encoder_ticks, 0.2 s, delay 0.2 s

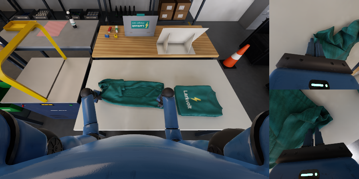R joints 0 -4 104 0 -100 -140, 411 -215 34, 1 0 -100, -65 -76 -1, 12. L joints 18 1 94 11 -81 -127, 488 304 16, 29 -10 -95, 90 -31 30, 7. Torso joints 736. Base. Head 0 60. Camera 96 0 846, 50 0 -86, 0 -100 0
2049,2002,3236,2051,910,458,12,2250,2057,3117,2168,1131,601,7,736,0,0,2048,2049,2730

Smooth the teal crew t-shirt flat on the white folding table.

2048,2004,3235,2051,909,459,12,2249,2059,3111,2168,1136,601,4,736,0,0,2048,2050,2730
